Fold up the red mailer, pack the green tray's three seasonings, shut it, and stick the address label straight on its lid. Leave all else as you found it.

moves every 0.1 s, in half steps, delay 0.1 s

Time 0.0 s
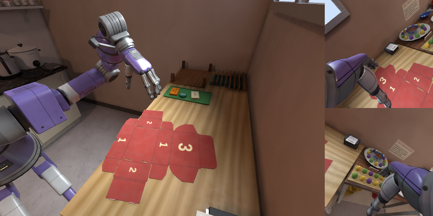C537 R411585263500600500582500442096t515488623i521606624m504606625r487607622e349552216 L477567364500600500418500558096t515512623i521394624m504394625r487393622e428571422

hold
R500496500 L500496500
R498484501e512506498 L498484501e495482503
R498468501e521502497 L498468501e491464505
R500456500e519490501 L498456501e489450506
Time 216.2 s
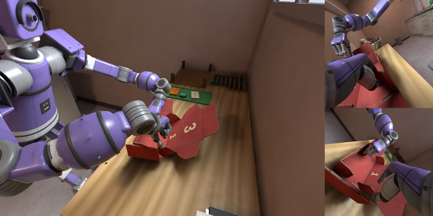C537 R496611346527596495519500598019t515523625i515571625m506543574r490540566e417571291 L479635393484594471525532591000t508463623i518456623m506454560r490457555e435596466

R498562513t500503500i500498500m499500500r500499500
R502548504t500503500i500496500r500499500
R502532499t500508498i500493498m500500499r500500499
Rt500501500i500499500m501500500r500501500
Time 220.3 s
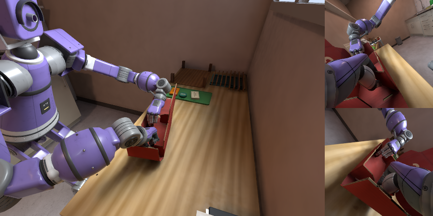C537 R485629350528596495519499598000t515543624i516554625m506545564r490542556e409580287 L479635393484594471525532591000t508463623i518456623m506454560r490457555e435596466

R497516499 L501516497
R499514498 L502510499
L504502503499500503500
R502510499 L508496507497500504500
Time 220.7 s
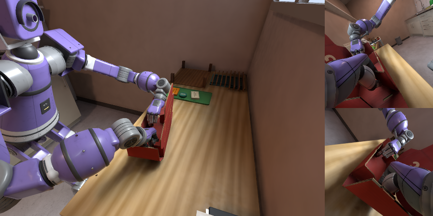C537 R484629350528596495519499598000t515543624i516554625m506545564r490542556e409581287 L479634393484595472525532592000t508463623i518456623m506454561r490457555e435596466

L513490511
L513484520497502504500
L513480527
Rt505528486m500501499r500501499 L508480532497500504500
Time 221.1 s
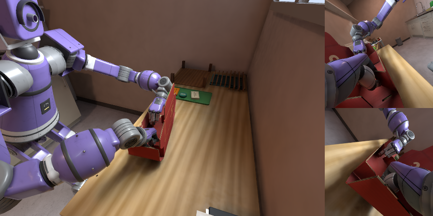C537 R484629351528596495519499598000t515544624i516555625m506545564r490542556e409581287 L481632395482594471525533591000t506462623i518456623m506455562r490457555e436594466

L501480536498500505500t513471487
L496482534497500506500
L495486528497500506500t510478492i504520490
L496492518t503492498i502509497m500500501
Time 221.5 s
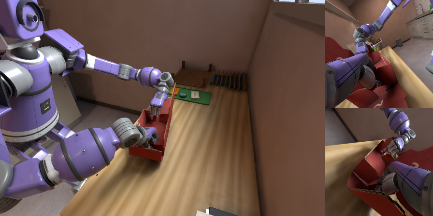C537 R484629351528596496519499598000t514544624i516555625m506546563r490543555e409580287 L482628402481593470523534591000t507462623i517451624m506455561r490457555e435592469

Lt499500499i501502499m500499500
Lt499500500i500502499m500500499
Lt501499499i500501498
Lt501499499i499499499
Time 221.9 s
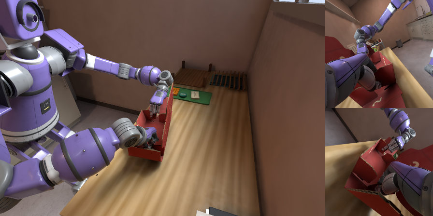C537 R484629351528596496519499598000t515543624i516555625m506546563r490543555e409581287 L481627404480593470523535591000t505467624i518450625m506454561r490457555e435592471

Lt503502500i499493500m500500502r500501502
L500502500t507506500i498487500m500501504r500501505
Lt508506501i498488501m500503507r500501505
Lt506503501i499493501m500501506r500501505
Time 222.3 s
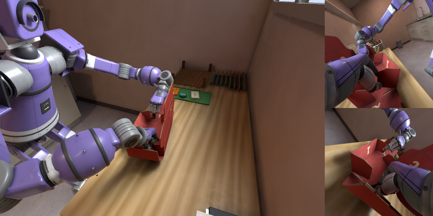C537 R484630351528596496519499598000t515543624i516555625m506546563r490543555e409581287 L481627404479593469523536591004t509469623i516444624m507455563r490458557e435592470

L500502500t503500501i500497501m500500504r500501505
L491500505i500499500m500500502r500501505
L482498510m500500502
L486500508m500500502
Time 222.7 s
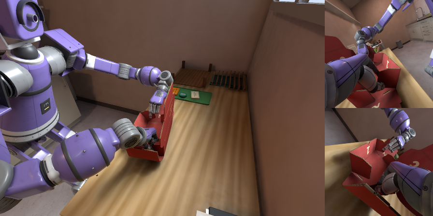C537 R484630351528596496519499598000t515543624i516555625m506546563r490543555e409581287 L481627404479593469523536591010t515472625i516436625m507456569r490459564e434592471

Lm500500502
Lm500500502
Lm500500502
L503500501t500498500i500501501m499500503
L507500505500504500500t500495499i500502500
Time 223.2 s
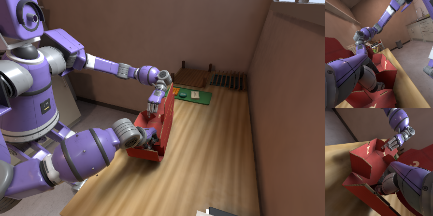C537 R484630351528596496519499598000t515543624i516555625m506546563r490543555e409581287 L479627405479593469523536591010t515471625i515436625m507457572r490459566e433593473

L511500508t501490498i501508498m500500499r500500498
L507502505t500501500i500501500m500499501r500500501
L504502503t500503501
hold
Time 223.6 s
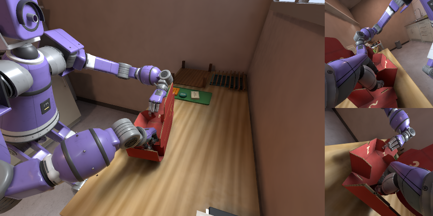C537 R484630351528596496519499598000t515543624i516555625m506546563r490543555e409581287 L480627407479593469524536590001t515465624i516440624m506457572r490459565e434592472

L502500499500502500500t500498500i500502500m500500501
Lt500494500i500506500
hold
Lt500495500i501506500
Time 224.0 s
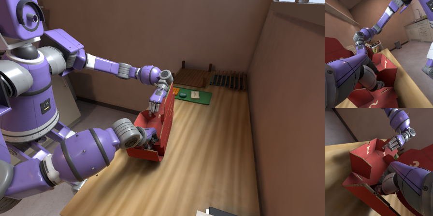C537 R484630351528596496519499598000t515543624i516555625m506546563r490543555e409581287 L480627407478593469525536590004t515467625i516440626m506456574r490459566e434592472

Lt500495500i501506500
Lt500495500i501506500
Lt500497499
Lt501487495i502513495m500500498r500500498
